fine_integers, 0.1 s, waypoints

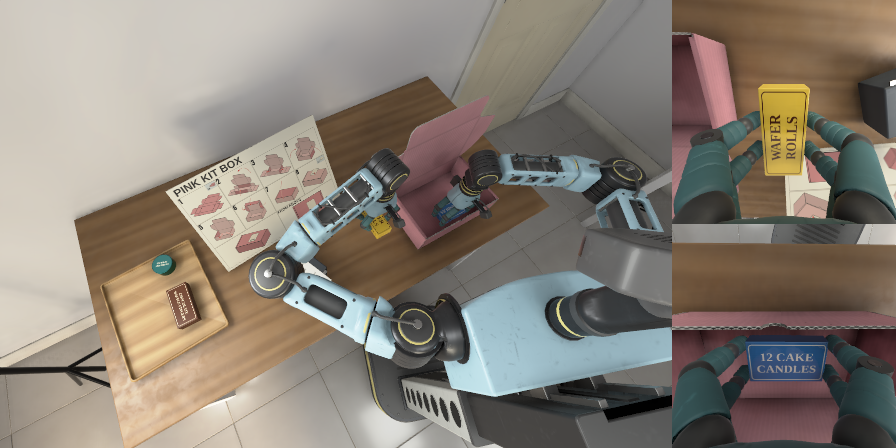R 405 -45 76, -1 0 -100, -34 94 0, 77, tips 19 -44 131, 19 50 131, -19 49 132, -19 -44 131. L 384 214 161, 0 0 -100, -34 94 0, 38, tips 19 27 131, 19 -28 131, -19 -27 131, -19 27 131. Base. Camera 52 385 898, 41 -8 -91, -17 -99 1
40545,-4485,7593,5456,-30884,15,7739,1855,-4363,13098,1857,4997,13143,-1857,4935,13159,-1857,-4442,13122,38449,21378,16062,-5437,30907,1,3822,1852,2675,13117,1857,-2768,13085,-1857,-2748,13090,-1857,2704,13095,0,0,0

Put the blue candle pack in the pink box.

40513,-4468,3760,5684,-30850,107,6269,1855,-3527,13075,1857,3556,13209,-1857,3520,13221,-1857,-3207,13092,38458,21381,16057,-5612,30919,-40,2377,1852,2009,13028,1857,-1538,12809,-1857,-1548,12825,-1857,1516,12826,1,27,1
